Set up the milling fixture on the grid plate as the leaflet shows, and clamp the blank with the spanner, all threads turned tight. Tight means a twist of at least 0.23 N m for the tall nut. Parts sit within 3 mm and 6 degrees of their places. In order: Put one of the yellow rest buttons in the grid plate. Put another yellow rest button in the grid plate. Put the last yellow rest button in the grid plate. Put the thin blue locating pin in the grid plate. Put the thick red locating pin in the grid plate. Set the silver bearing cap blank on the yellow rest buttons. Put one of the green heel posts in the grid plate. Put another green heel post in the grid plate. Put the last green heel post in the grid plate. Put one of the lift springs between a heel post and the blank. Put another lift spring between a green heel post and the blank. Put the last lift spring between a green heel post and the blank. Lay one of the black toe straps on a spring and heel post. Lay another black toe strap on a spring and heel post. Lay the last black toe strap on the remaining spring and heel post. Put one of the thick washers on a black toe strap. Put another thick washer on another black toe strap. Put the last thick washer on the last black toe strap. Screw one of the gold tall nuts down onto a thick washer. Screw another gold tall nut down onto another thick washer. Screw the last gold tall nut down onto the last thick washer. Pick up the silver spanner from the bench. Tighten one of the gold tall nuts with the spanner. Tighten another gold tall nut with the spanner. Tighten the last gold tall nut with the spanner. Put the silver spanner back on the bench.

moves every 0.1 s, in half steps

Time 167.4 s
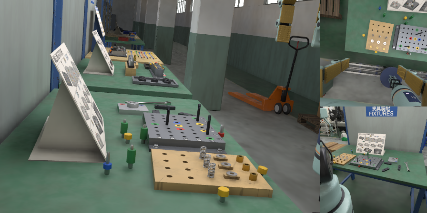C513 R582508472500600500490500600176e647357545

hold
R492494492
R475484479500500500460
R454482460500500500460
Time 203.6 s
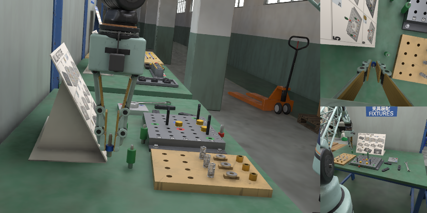C513 R479570462500600500599500511019e570439519

R516400535500496500500
R523410553500492498500
R530434574502488498500
R537458590502488498500
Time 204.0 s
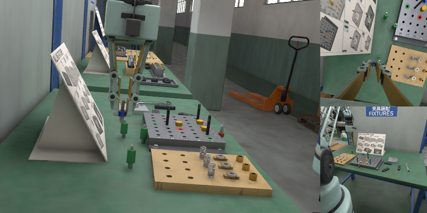C513 R485553475498600499598502517019e576419528

R543478598502486496500
R544490602502486496500
R542500602504486496500
R544500602504486496500
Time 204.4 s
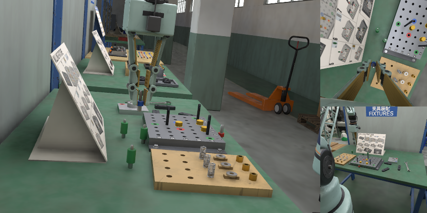C513 R494551497499600499596502528019e582402541

R544500602504486496500
R544498602504486498500
R544498602504486498500
R544500602504486496500
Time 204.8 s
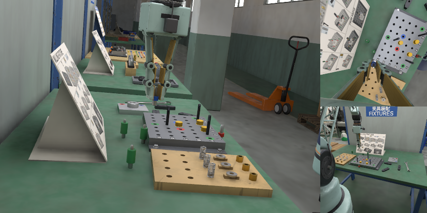C513 R504551519498600499592502538019e587391553

R544500602502484496500
R544500602502484496500
R544498602504486498500
R543502600504486498500
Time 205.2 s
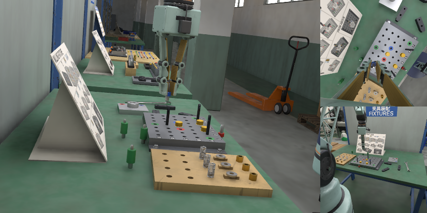C513 R513551541498600498588502548019e592382565

R543510600504486498500
R541522598504488498500
R537544586504488496500
R530566570504490496500
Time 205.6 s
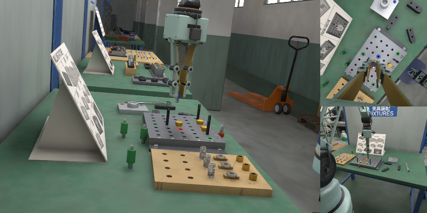C513 R522558561499600499582501557019e593379576

R518578545504494498500
R511574521
R502556506
R500540502
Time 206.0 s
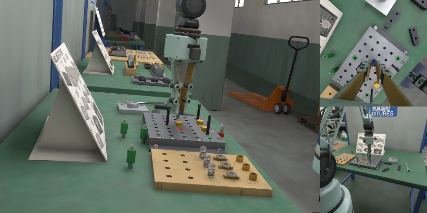C513 R524573565500600500581500558019e584386578

R500518500
hold
hold
hold
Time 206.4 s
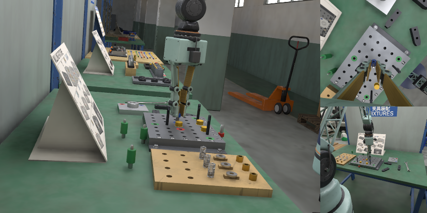C513 R524574565500600500581500558019e583388577

R500502500
R502504500
R500508502
R500510502
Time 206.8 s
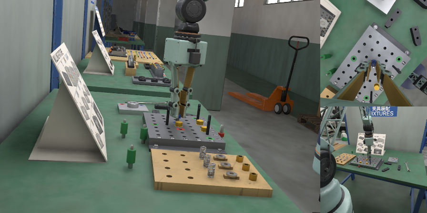C513 R524575565500600500581500558019e582388577

R500510500
R500510500
R500510500
R500510500
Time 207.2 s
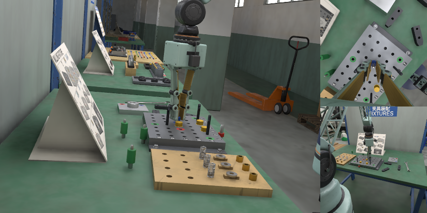C513 R524578565500600500581500558019e581390577

R500510500
R500510500
R500510500
hold
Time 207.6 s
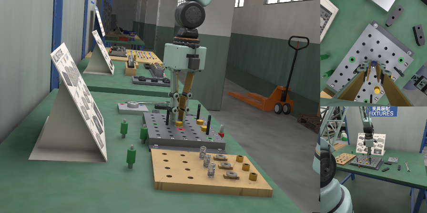C513 R524579565500600500581500558019e579391576

R500500500
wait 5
R500500500500500500508
hold
hold
hold
hold
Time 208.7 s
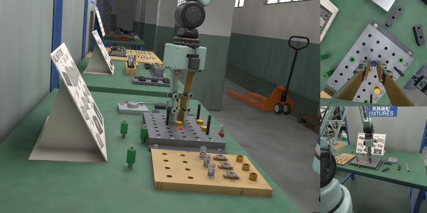C513 R524579565500600500581500558027e579391576

hold
R500474500
R502450500500498500500
R512438497500494500500
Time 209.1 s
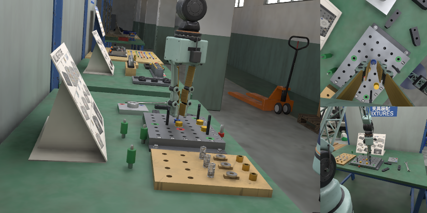C513 R524572565499600500581501559027e583387577

R522446491500488498507
R541462484500476498500
R557480479500466500500
R565494476500462498500
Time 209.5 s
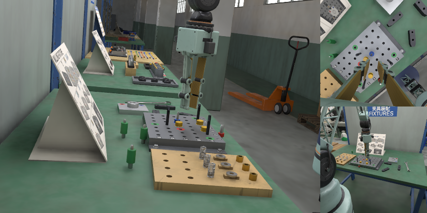C513 R532565562499600500570501571034e592379576

R567496476500462498500
R567498478500462498500
R567500476500462498500
R565502476500462496500
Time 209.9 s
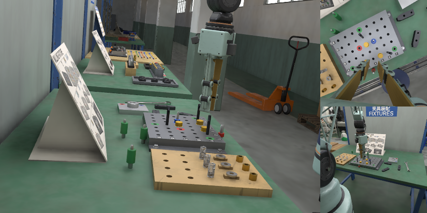C513 R549565557498600500543501590034e599375572

R565506476500462496500
R561510479500464498500
R555514481500468498500
R537522488500480496500
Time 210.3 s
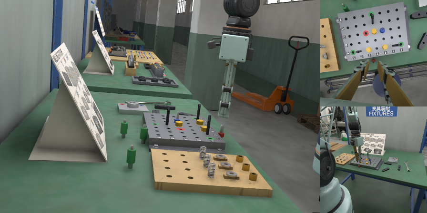C513 R560567552498600500521500598034e603373567

R520528495500490496500
R506520498
hold
hold
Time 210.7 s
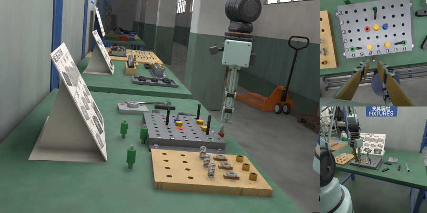C513 R563571552500600500516500599034e601375565

hold
hold
hold
R498520500
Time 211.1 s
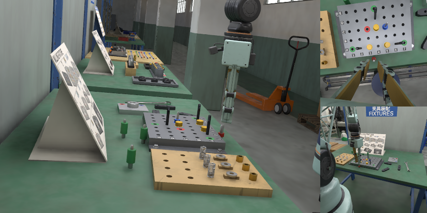C513 R563571552500600500516500599034e601375565

R498540500
R498550500
R500544500
R502536500
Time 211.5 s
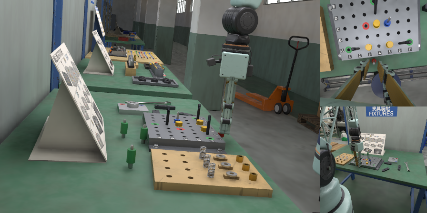C513 R563581552501600500516500599034e593382563

R500526500
R500512500
hold
hold
R502500500500500500483
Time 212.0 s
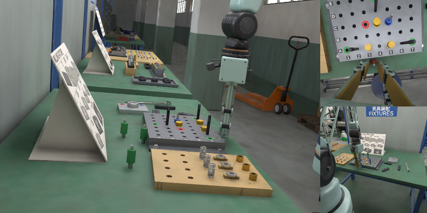C513 R563584552500600500516500599034e590385562

hold
R500500500
hold
R500500500500500500496
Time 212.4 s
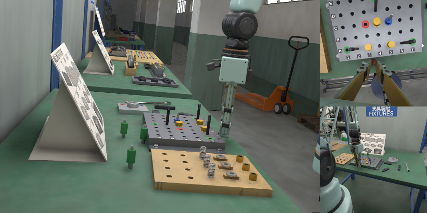C513 R563584552500600500516500599019e590385561

hold
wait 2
R500476500
R498452500
R492436498500504500500
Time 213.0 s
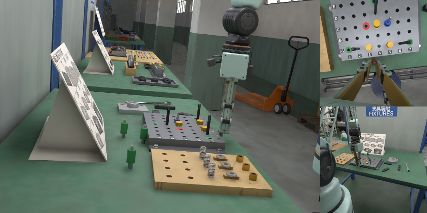C513 R563578552500600500516500599019e594381563

R478438495500510500500
R453450489500520498500
R429468484500530498500
R415490483500534500500
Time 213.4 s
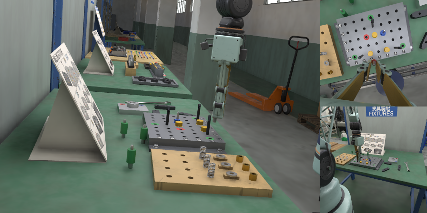C513 R553568549501600500530500595019e599376566

R415498483500536502500
R415502481498536504500
R419508482498534504500
R431516486500528504500
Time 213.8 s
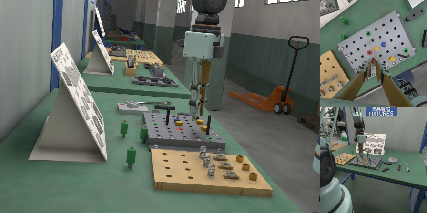C513 R535568546502600500555499584019e592382565

R447522489500522504500
R470528494
R490528499498504504500
R500518500
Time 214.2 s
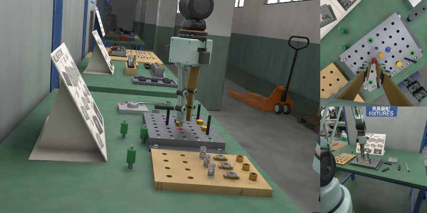C513 R527573544501600500563499578019e586388563

hold
R502500500
hold
hold
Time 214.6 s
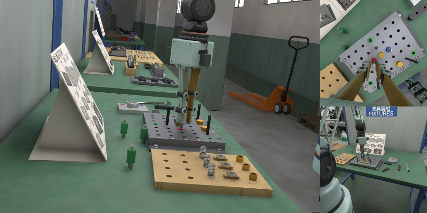C513 R528574544500600500563500577019e586388563

R500504500
R500508500
R500510500
R500510500
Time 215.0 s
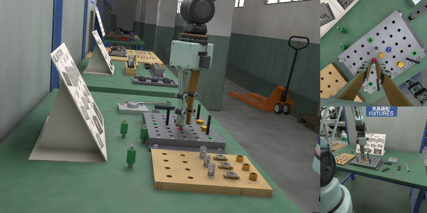C513 R528576544500600500563500578019e585389563

R500510500
R500510500
R500510500
R500510500
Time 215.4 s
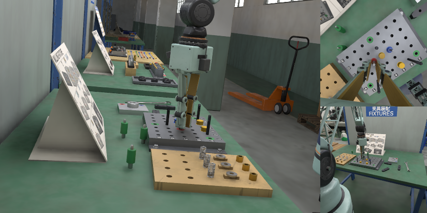C513 R528578544500600500563500578019e583391563

R500510500
R500508500
hold
hold
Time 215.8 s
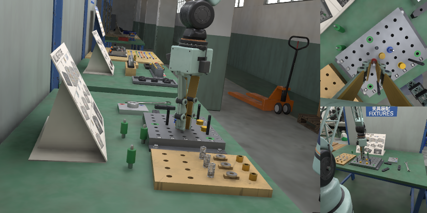C513 R528579544500600500563500578019e583392562

R500502500500500500510
R500502500500500500508
hold
hold
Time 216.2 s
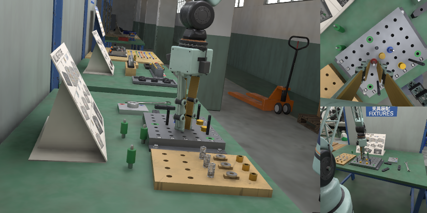C513 R528580544500600500563500578027e583392562

hold
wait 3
R500476500
R500450500
R500432502
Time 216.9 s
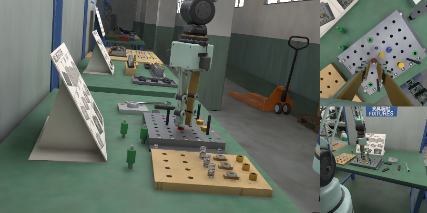C513 R528574544500600500563501578027e586388563

R496430506
R483428527
R469430554500500498539
R456454576
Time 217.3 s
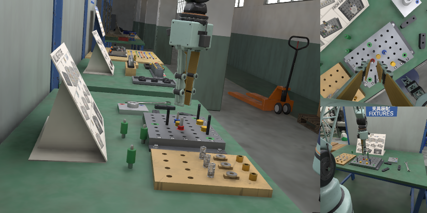C513 R524559550499600500563501578028e593380570

R449478589
R445496595
R445502597
R447502595
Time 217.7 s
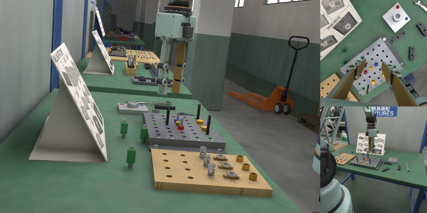C513 R513555570501600498563501578066e588381583

R445502595
R445502595
R445502595
R445502595
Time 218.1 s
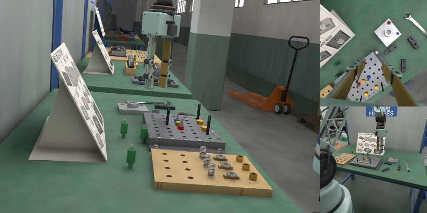C513 R503555587501600498563501578066e582386595

R445504595
R445504595
R447508593
R451528589
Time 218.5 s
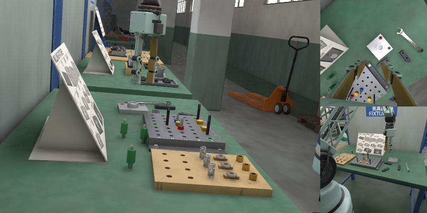C513 R489556610501600498563500578066e576393607

R456548578
R467570556
R480578533504500504500
R491566515
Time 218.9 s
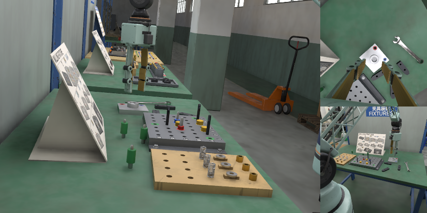C513 R482567622502600498563500578066e567405615

R498546504
R502524500
hold
hold
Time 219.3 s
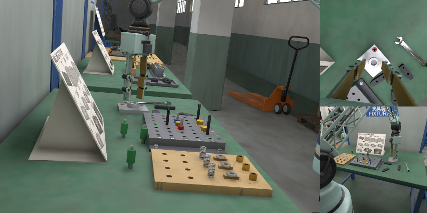C513 R482575624500600500563500578066e565408614

hold
hold
hold
R500518502
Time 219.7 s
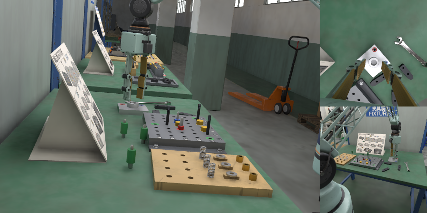C513 R482575624500600500563500578066e565407614

R500534502
R500538500
R500526500
R500512500
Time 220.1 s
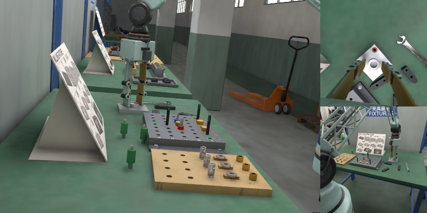C513 R482582624500600500563500578066e562411615

R500504500
hold
R500500500500500500472
hold
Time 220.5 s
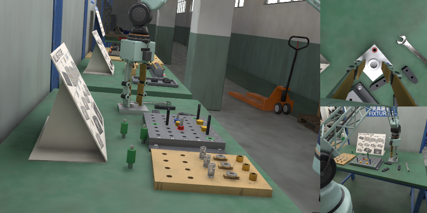C513 R482582624500600500563500578066e562412615

hold
hold
hold
hold
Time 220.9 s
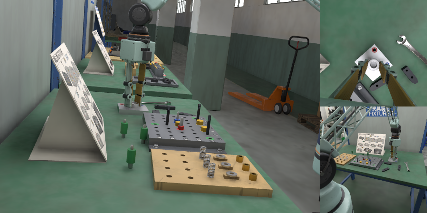C513 R482582624500600500563500578045e562412615

hold
hold
R500476500500500500490
R502448498
R509418487500492500500
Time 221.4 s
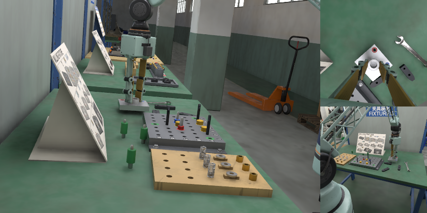C513 R482578624500600500563500578045e564409615

R517404477500484500500
R530412462500476500500
R539428450500468500500
R543450442500466498500
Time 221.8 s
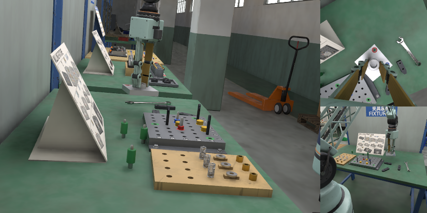C513 R489559614498600500545501589045e575394609

R545462441500466496500
R545474443500464496500
R545480443500464498500
R545484443498464498500
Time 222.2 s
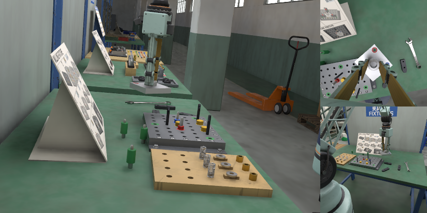C513 R499555602498600501520500598045e582386602

R543486444498464496500
R543490444498464496500
R545492443500466498500
R545494443500466498500
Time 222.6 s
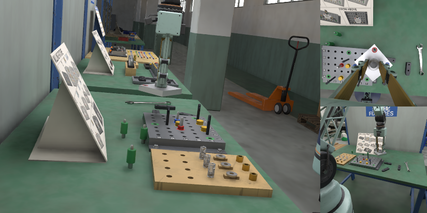C513 R509554590499600501492499600045e587381595

R545496443500464496500
R545496443498464496500
R545496443498464498500
R545496443498464498500
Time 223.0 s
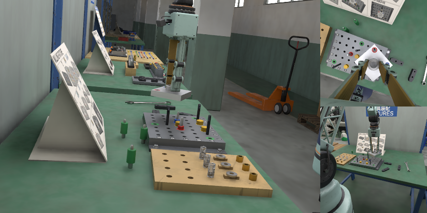C513 R519554577499600500465499594045e592378587

R545498443500466498500
R543498444500466498500
R545500443498464498500
R543502446498464498500
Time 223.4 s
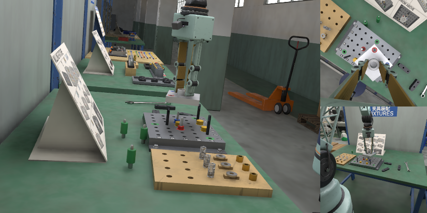C513 R527554566499600501444499583045e597375580

R543506448498466498500
R534516458498474498500
R522524471500482498500
R511530485
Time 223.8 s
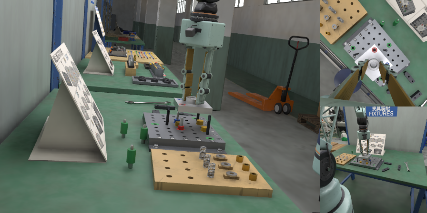C513 R535560556499600501427499569045e598375573

R504526496
R500514502498500498500
hold
hold
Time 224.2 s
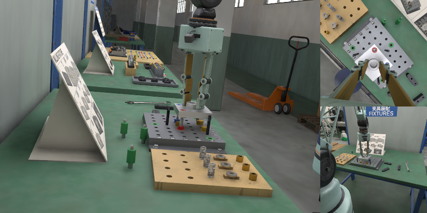C513 R535563556500600500427500569045e595378573

hold
hold
R500500500
R500504500
R500506500
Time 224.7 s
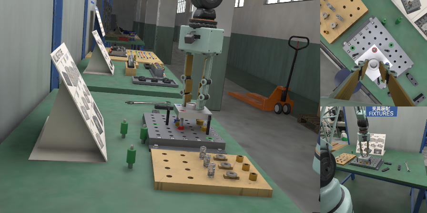C513 R535563556500600500427500569045e594378572

R500506500
R500506500
R500506500
R500504500
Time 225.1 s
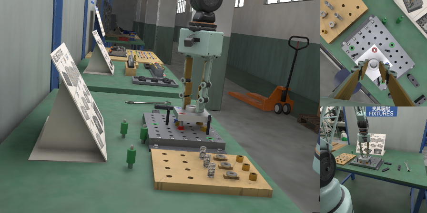C513 R535566556500600500427500569045e592380572

R500506500
R502506500
R500506500
R500504500
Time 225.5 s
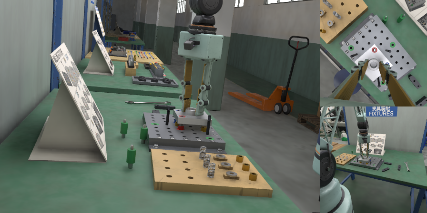C513 R535568556500600500427500569045e591381572

R500504500
R500506500
R500506500
hold
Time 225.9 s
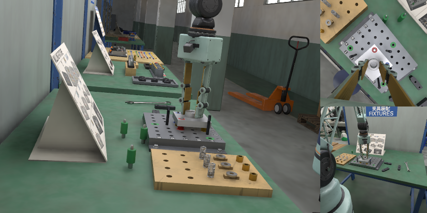C513 R535570556500600500427500569045e590382571

R500496500
hold
hold
hold
hold
